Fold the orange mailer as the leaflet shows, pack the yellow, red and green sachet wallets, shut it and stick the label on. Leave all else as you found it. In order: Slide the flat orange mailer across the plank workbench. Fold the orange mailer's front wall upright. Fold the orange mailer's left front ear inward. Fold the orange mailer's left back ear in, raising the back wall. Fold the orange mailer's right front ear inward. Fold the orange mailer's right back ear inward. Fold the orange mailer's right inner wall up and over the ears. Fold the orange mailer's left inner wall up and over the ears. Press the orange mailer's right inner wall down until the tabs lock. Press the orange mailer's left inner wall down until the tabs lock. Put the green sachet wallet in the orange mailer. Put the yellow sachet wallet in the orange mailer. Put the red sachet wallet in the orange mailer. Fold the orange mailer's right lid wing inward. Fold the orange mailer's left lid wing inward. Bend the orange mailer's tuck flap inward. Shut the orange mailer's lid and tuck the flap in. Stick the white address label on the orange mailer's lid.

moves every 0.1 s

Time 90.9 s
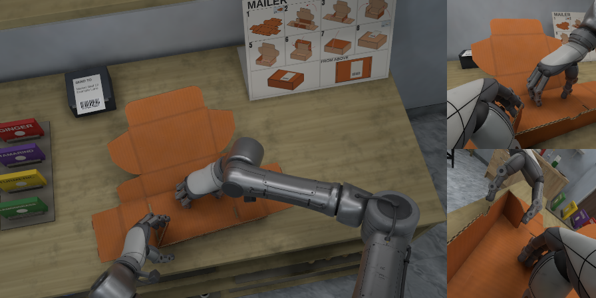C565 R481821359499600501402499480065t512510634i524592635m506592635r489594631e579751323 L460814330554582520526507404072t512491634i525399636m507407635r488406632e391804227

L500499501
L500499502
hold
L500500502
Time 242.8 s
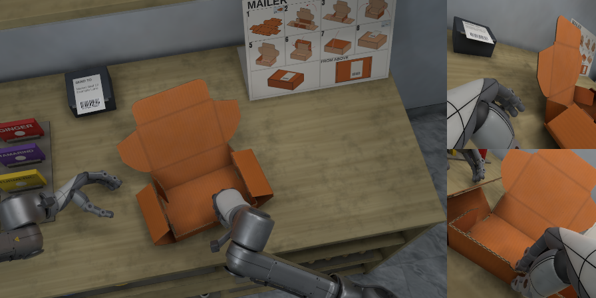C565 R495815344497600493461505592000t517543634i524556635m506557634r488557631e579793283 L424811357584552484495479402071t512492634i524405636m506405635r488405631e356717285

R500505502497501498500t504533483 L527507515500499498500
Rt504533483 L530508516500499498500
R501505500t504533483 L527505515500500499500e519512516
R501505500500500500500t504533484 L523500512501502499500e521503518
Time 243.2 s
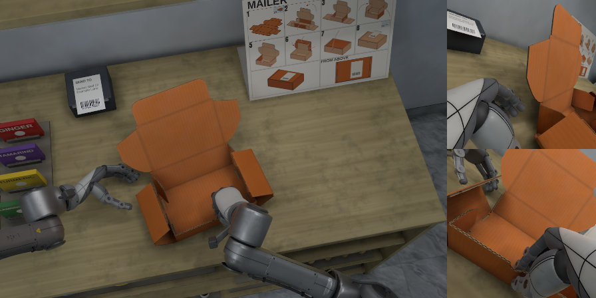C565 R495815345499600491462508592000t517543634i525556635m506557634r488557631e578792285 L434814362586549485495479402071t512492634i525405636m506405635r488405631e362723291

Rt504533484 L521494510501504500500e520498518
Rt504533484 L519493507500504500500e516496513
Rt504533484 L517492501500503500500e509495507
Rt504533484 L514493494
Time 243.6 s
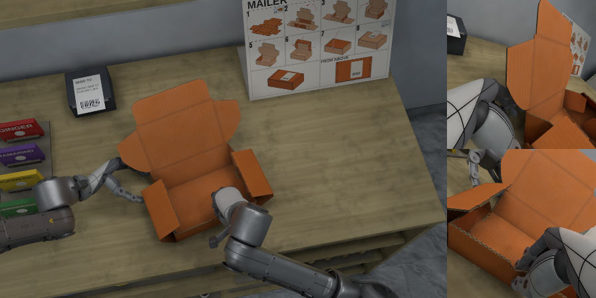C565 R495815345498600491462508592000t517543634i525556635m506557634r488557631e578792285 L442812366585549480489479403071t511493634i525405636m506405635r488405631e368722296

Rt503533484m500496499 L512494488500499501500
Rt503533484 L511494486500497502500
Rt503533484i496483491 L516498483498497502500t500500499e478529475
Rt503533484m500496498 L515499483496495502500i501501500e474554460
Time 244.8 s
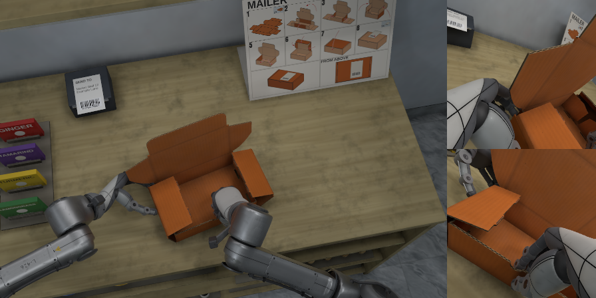C565 R495815345499600491462508592000t517543634i526556635m506557634r488557631e578792285 L450809357585551491506474404072t511493634i525405635m506405635r488405631e355753270

Rt503533484 L506499497499495500500
Rt503533484 L507498496499492500500
Rt503533484 L507497497499491500500
Rt503533484 L507496498499492500500i500501500
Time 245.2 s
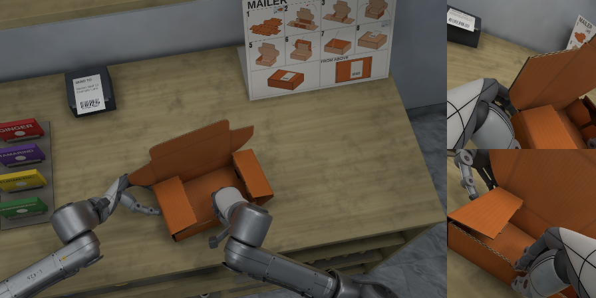C565 R495815345499600491462508592000t517543634i526556635m506557634r488557631e578792285 L451809357586552497513473405071t511493634i525406635m506405635r488405631e357763265

Rt503533484i495481491m500497499 L506496498499492501500
Rt503533484 L505495499500491501500
Rt503533484i496482491 L505495500500491500500
Rt503533484i498483492 L506497500500492500500i500499500
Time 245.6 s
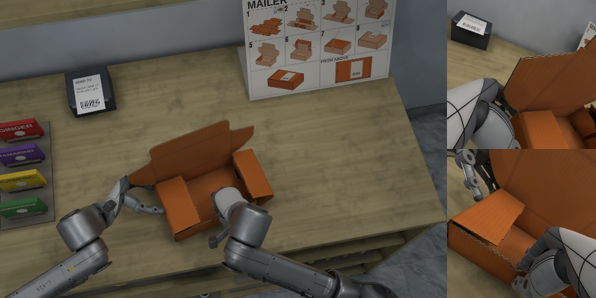C565 R495815345499600491462508592000t517543634i522556635m507557635r488557631e578792285 L453807357585553508527472408072t511494634i525407635m506404635r488405631e361771260

Rt503533484 L507501500500494500500m500502500
Rt503533484i496482491 L507503501501496500500
Rt503533484i492480490r501494497 Li500499500
Rt503533484 Lt501497500
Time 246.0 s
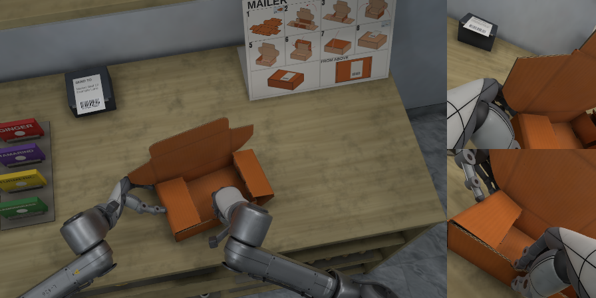C565 R495815345499600491462508592000t517543634i527556635m507557635r488557631e578792285 L453807358584552513531472409074t511495634i525406635m506405635r488405631e363774259

Rt503533484i495481491 Lt501496500m500502500
Rt503533484i497482491
R501505498t503533484 L505501500t501495500
R501505496502500501500t503533484i495481490 L504499500
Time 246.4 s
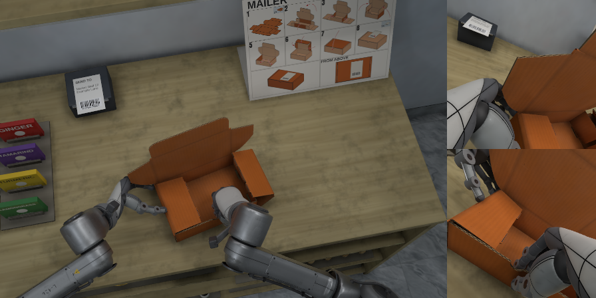C565 R495815345499600491462508592000t517543634i527556635m507557635r489557631e578792285 L453807358584552512531472409074t511495633i525405635m506405635r488405631e363774259

R501505495503500502500t503533484i493480490 L504497501t501494500
R501505496t503533484i495480490 L505497501
Rt503532484i497481490 L505498501t501494501m500503500
Rt503532484r500494497 L505501501
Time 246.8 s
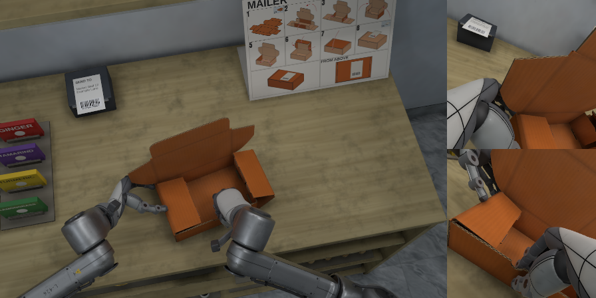C565 R495815344497600494462505592000t517544634i523557635m507558635r489557631e579793283 L454806358584552513531472409072t511494633i525405635m506405635r488405631e363775259

Rt503532484i498481491 L505503501
Rt502532484i499482491 L505504500
Rt502532484 L505505500t501494500m501502499
Rt502532484i498481491
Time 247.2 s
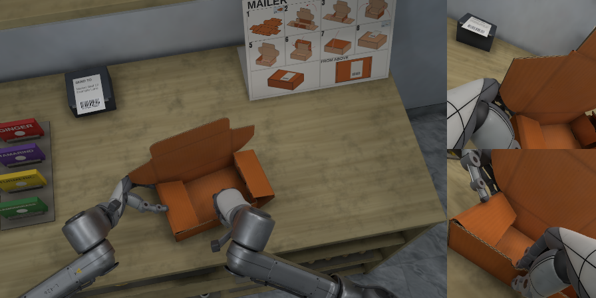C565 R495815344497600494462505592000t517544634i524557635m507558635r489557630e580793283 L454806358584552513531472409072t511494634i525405635m507406635r488405631e364775260

Rt502531485
Rt502531484r500494497 Lt501493501m500502500
Rt502531484
Rt502531484i499482491 L504503500
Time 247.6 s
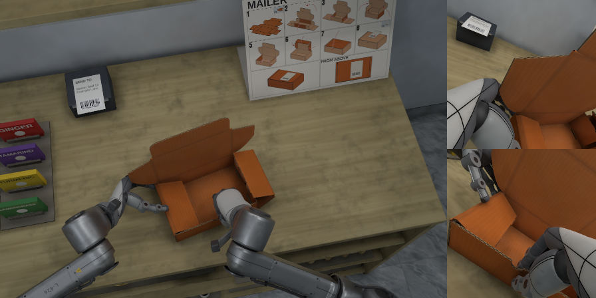C565 R495815344497600494461505592000t518544634i522557635m507558635r489557630e579793283 L454806358584552513531472409072t511494634i525405635m507406635r488405631e364775260

Rt502531485r500495497 L504501500501500501500
Rt501531485i497481491m500495498 L505499500t501492500m499502501
Rt502532485i492480490 L506498501
Rt502532485m499496499r500496498 L504499500m499501501
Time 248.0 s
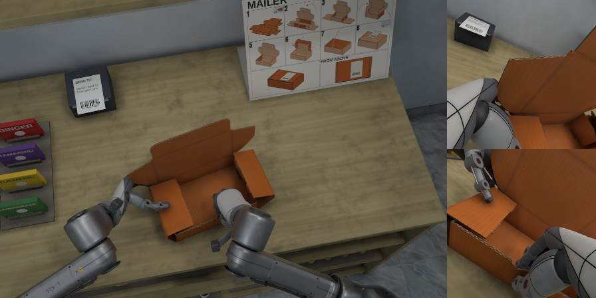C565 R495815344497600494462505592000t518544634i524557635m507558635r489558630e579793283 L455806359584553513531472409066t512487634i525405635m506406635r488405631e364775260

Rt502531485i496480491 L503501500t500499500m500501500
Rt502531485i498481491m499495498r500496498 L502504499t500502500
Rt501531485 L502505499t499503500
Rt501531485i496480490 L502504499500501500500t499504500
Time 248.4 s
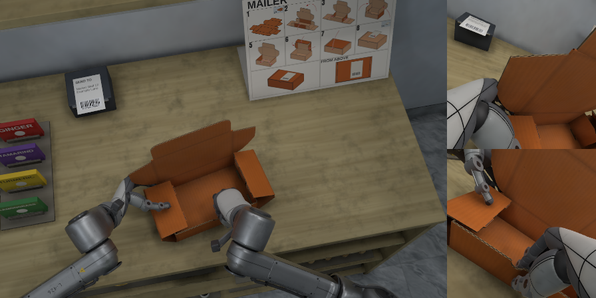C565 R495815344497600494462505592000t518544634i523557635m506558635r489558630e579793283 L456807359584552513531473409066t512487634i525405635m506406636r488405631e365776260

Rt501531485 Lt499505500
Rt501531485r500496498 Lt499506500
Rt501531485 Lt499507500
Rt501531485 Lt499507500
R500503498t500516494i498490496m500497499r500498499 L501503498t499507500
R500501499t500500501i500499500m500499500r500499500 L501504498
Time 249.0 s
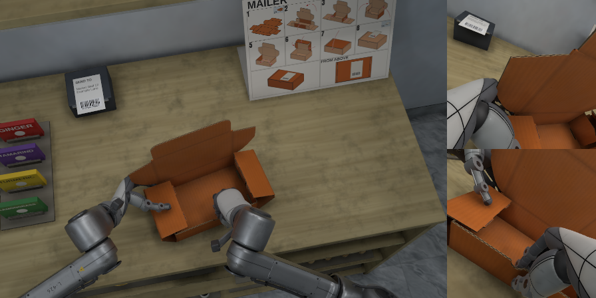C565 R495815344497600494462505592000t518544634i525557635m506558635r489558630e579793283 L456807359585552512531472409070t512492634i525405635m506406635r488405631e365775260

R500501499t500499500i500501500m500501500r500501500 L501505498t499505499
Lm500500499
Rt500500499i500501500m500501500r500501500 Lm500499500
Ri500501500m500501500r500502500
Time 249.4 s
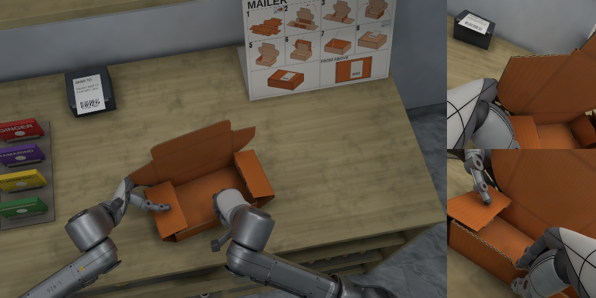C565 R495816344497600493462505592001t517542634i525559636m506560635r489559630e579793283 L456807359585552512531471409072t511494633i525405635m506406635r488405631e365775260

R500493499t499496500i500505500m500505500r500505500
R500482499t499491500i500511500m500509500r500510501
R501469500503497501500t498489500i500512499m500511500r500511501
R504460502507491502500t498488500i500511500m500511500r500511501
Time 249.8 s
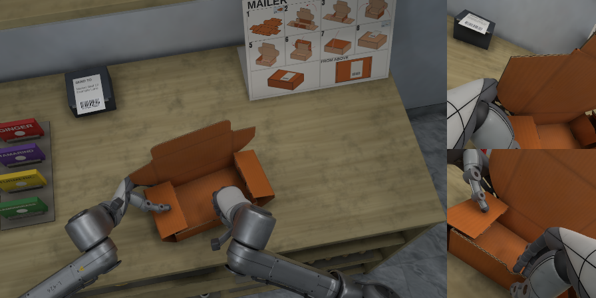C565 R495809344496600495460503592018t516534634i525569635m506568635r489569631e580791285 L456807359585552512531471409072t511494633i525405635m506405635r488405631e365775260

R507461505509487503500t498489500i500509500m500510500r500512500 Lt500502501
R510471508509484505500t498490500i500509500m500510500r500512500
R512482509507483506500i500506500m500506500r500507500
R513488509507483506500
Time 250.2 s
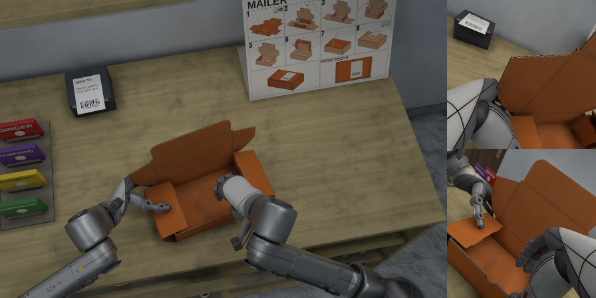C565 R498797347492600505444491582041t514523634i525579635m506580635r489582631e590784287 L456807359585552512530471409072t511493634i525405635m506405635r488405631e365775260

R513490509507483507500r500499500
R514492510507483507500
R514492510507483507500
R514492510506482507500 L501504498t500501499
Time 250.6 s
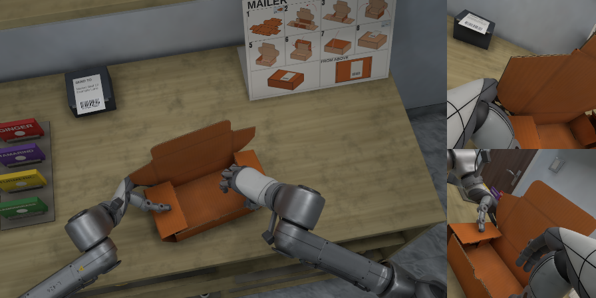C565 R504792352479597512425476562044t514520634i525581635m506581635r489582631e603775285 L456807359585552512530471409072t511494634i525405635m506405635r488405631e365775260

R514493510506482507500
R515493511506483508500
R515495511505483509500
R516497512503484510500
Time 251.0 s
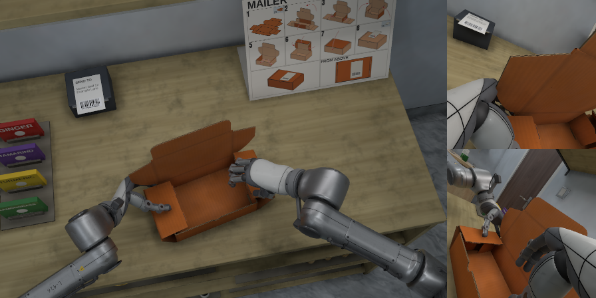C565 R508790356468594514416465541044t514520634i525581635m506581635r489582631e614760285 L456807359585552512530471409073t511494633i525405635m506405635r488405631e365775260

R517499513502484510500e509475509 Lt500500501
R517501514501484511500 Lt500499501
R515502513500484512500
R515503513500484512500
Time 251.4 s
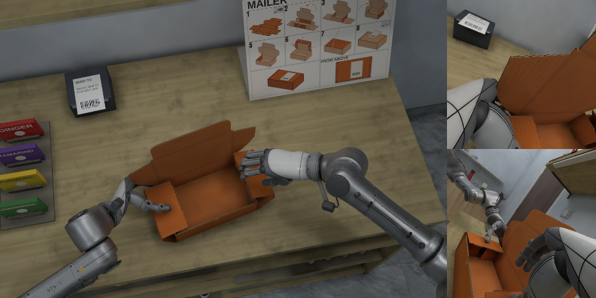C565 R515789362450586506415449517044t514520634i525581635m506581635r489582631e615757288 L456807359585552512530471409072t511494634i525405635m506405635r488405631e365775260

R515503512500484512500 Lt500499500
R515504512499484512500
R514504513499484512500 Lt500498500r501500500
R514505513499484512500
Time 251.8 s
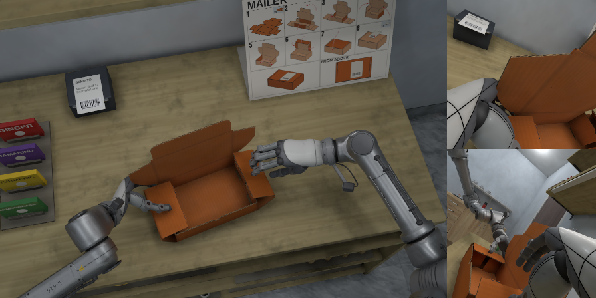C565 R521790367435576493424435499044t514520634i525581635m506581635r489582631e605765294 L456807359585552512530471409072t511494634i525405635m506405635r489404631e365775260

R513505513499483511500
R513505512499483511500 Lr500501500
R511509511499484510500 Lt500498500
R508518510499486509500 Lt500497500
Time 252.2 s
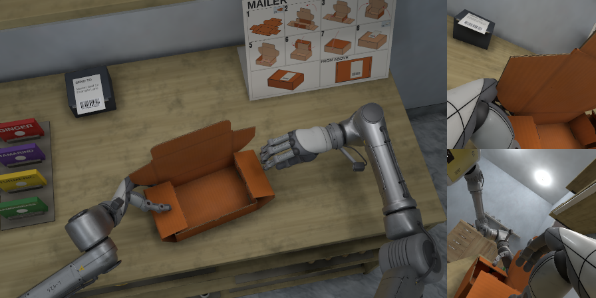C565 R527792372426564477439423483044t514520634i525581635m506581635r489582631e590765308 L456807359585552512530471409072t511494634i525405635m506405635r489404631e365775260

R501525504499489507500
R493529497
R492524495 Lr499501500
R496512496 Lt501496500
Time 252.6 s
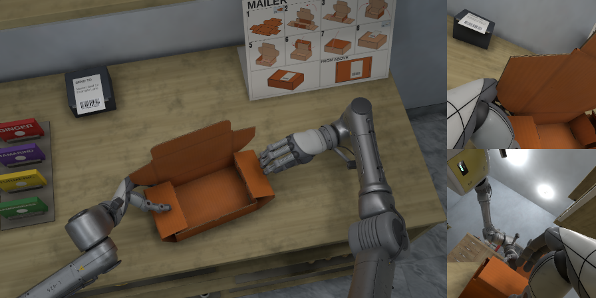C565 R526803373424558470446419478044t514520634i525581635m506581635r489582631e576764317 L456807359585552512530471409073t511494634i525405635m506405635r489405631e365775260

R499503497500499499500
hold
Lt501496501
R499499499
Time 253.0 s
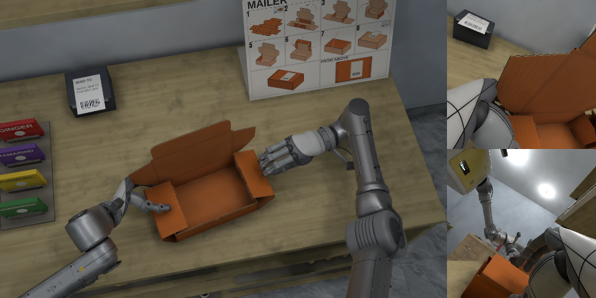C565 R526804373425559469446419478044t514520634i525581635m506581635r489582631e575764318 L456807359585552512530471409072t511494633i525405635m506405635r488404631e365775260

hold
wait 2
Lt501495500
R499498498 Lr501502500
hold
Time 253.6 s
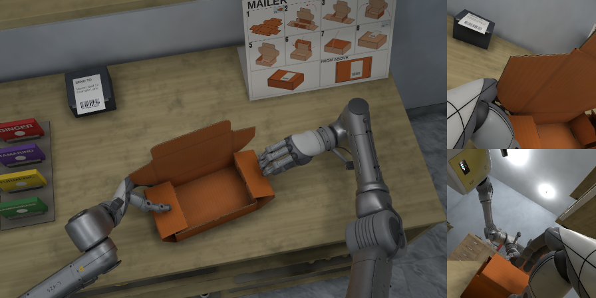C565 R525804373425559469446419477044t514520634i525581635m506581635r489582631e575764318 L456807359585552512530471409072t511493634i525405635m506405635r489404631e365775260

hold
hold
R492506495
R484512492
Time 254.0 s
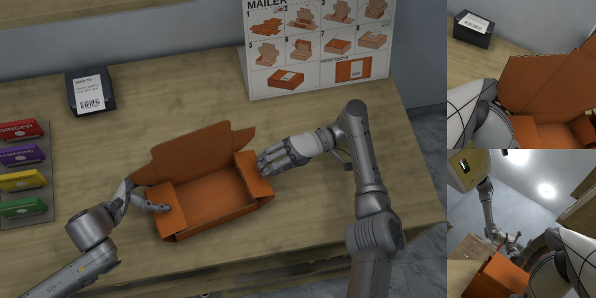C565 R524804372425559469446419478044t514520634i525581635m506581635r489582631e575765317 L456807359585552512530471409072t511493634i525405635m506405635r489404631e365775260

R478508490501500498500
R476499490502500497500e508510488 Lr500502501
R475495488503500495500 Lt501494500
R476495488504500492500 Lr499502500
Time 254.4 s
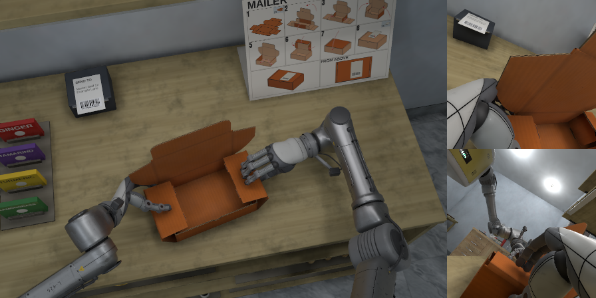C565 R514806368429564471441423475045t514520634i525581635m506581635r489582631e578770312 L456807359585552512530471409072t511493634i525405635m506405635r489404632e365775260

R482498491505501488500
R489500494506501485500
R494502497507500484500
R494504497507500484500
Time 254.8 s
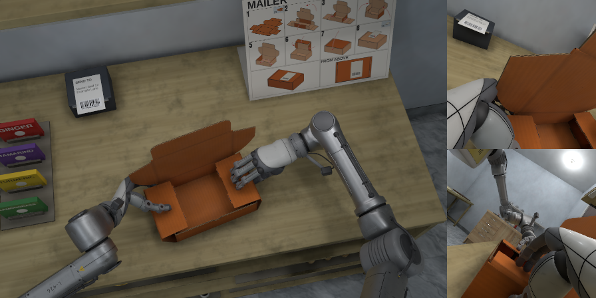C565 R510808366446581477426441469045t514520634i525581635m506581635r489582631e584769309 L456807359585552512530471409072t511493634i525405635m506405635r488404631e365775260

R494505497507500484500t500501500 Lt501494501r500502500
R495505497507500485500e508490503
R497502498505501490500
Lt501493500
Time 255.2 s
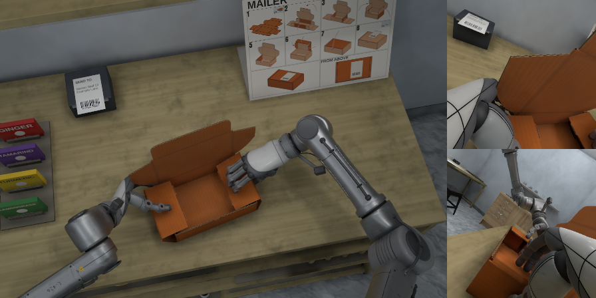C565 R509810365461591484416458465045t514520634i525581635m506581635r489582631e587766309 L456807359585552512530471409072t511493634i525405635m506405635r488405631e365775260

hold
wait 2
Rt500502500
R499500499 Lr501502500
R499501500
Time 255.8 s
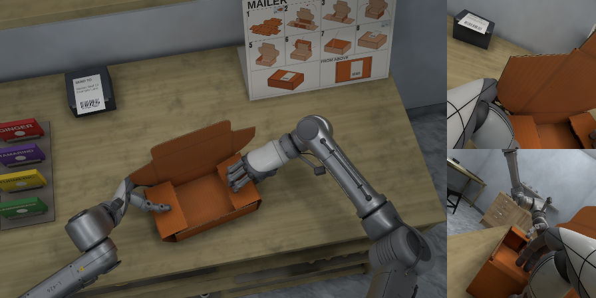C565 R509810365461591485416458466045t514520634i525581635m506581635r489582631e588766309 L456807359585552512530471409072t511493634i525405635m506405635r489404631e365775260

hold
hold
R500499499 Lr500503500
hold
R499501499501500497500t500501499
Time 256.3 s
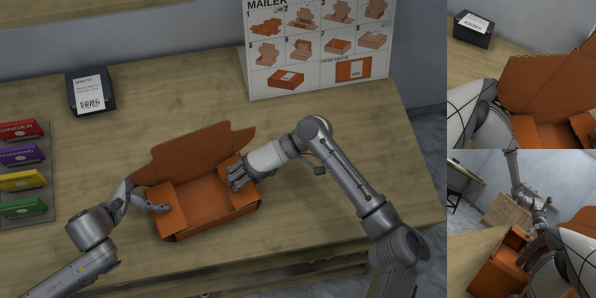C565 R509810366461591485416458466044t514520634i525581635m506581635r489582631e588766309 L456807359585552512530471409072t511493634i525405635m506405635r489405631e365775260

R497504498503500491500
R496505498505500487500
R496506497506500486500t500501500
R496507497506500486500 Lr499503500
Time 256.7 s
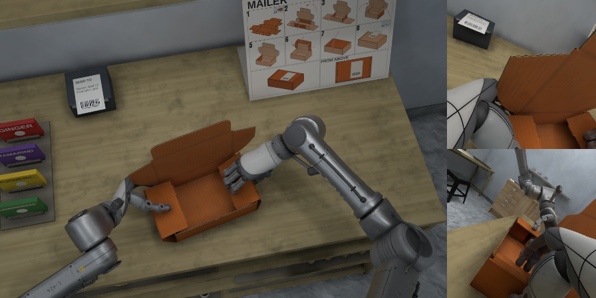C565 R508812365475596490411474463044t514521633i525581635m506581635r489582631e588764310 L456807359585552512530471409072t511493634i525405635m506405635r489405631e365775260

R496508498506500486500t500500501 Lt501493500
R495508498506500487500
R495510497506500487500t500499500 Lt501492500
R497508498505500489500
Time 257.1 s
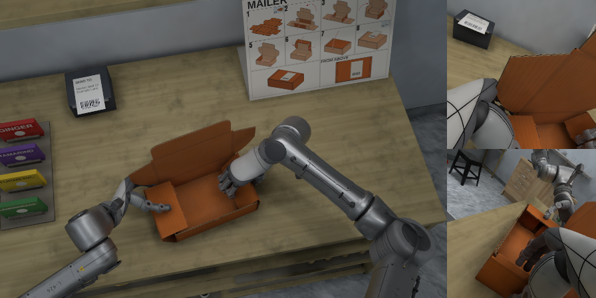C565 R507817365495600498408495462044t514521634i525581635m506581635r489582631e587762312 L456807359585552512530471409072t511493634i525405635m506405635r488405631e365775260

hold
Lr500503500
R500500499
hold
Lr501503500
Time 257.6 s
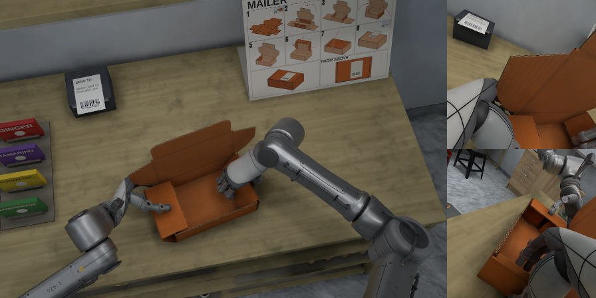C565 R507818365500600500407500462044t514520634i525581635m506581635r489582631e587762313 L456807359585552512530471409072t511493634i525405635m506405635r488405631e365775260

Rt500501500i500498500m500498500r500499500
R501500500t501504500i500495500m500495500r500496500
R502501501i500499500m500499500r500496500
R503501501t501504500i500501500m500501500r500496500
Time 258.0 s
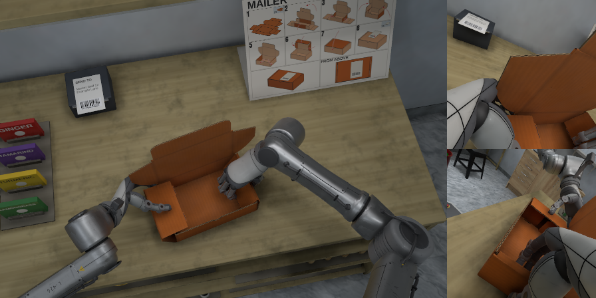C565 R507818365500600500407500462039t514524634i525579636m506580636r489578631e587762313 L456807359585552512530471409072t511493634i525405635m506405635r489405631e365775260

R503501501t501503501r500496500
R503501501t500503501r500496500
R502501501t501504500r500501500 Lr500503501
R502500501t501505500 Lt501491500
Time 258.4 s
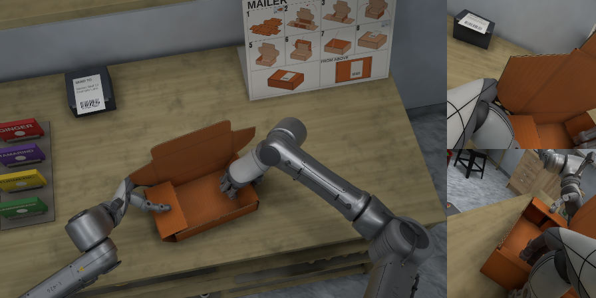C565 R508819366500600500408500462037t515528634i525581636m506581636r489577631e587762313 L456807359585552512530471409072t511493634i525405635m506405635r489405632e365775260

R502500501t501506500
R503501501
R503501501t501504500 Lr499503500
R502501501t501505500
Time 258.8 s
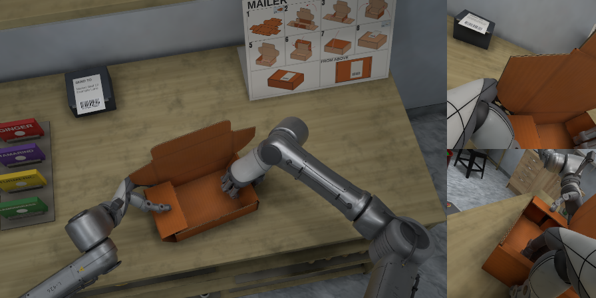C565 R509819366500600500407500462032t516533635i525581636m506581636r489579631e587762313 L456807359585552512530471409072t511493634i525405635m506405635r489404632e365775260

R502501501
R502501501t501504500 Lr500503499
R503500501t500505498i500496499m500497499
Rt501517493i499489498m500494498r500498500
